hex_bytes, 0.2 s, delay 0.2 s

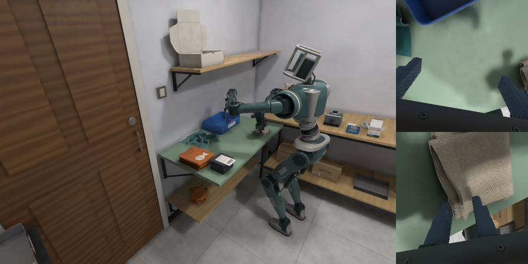R 506 758 1523, 26 90 34, 59 -43 68, 30. L 253 626 1559, 0 100 -1, 98 0 22, 110. Base. Camera 806, -3 43 90, 100 7 0

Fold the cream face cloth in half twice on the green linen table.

7BD8327919437A6A91BAB800800800800800800000800800800
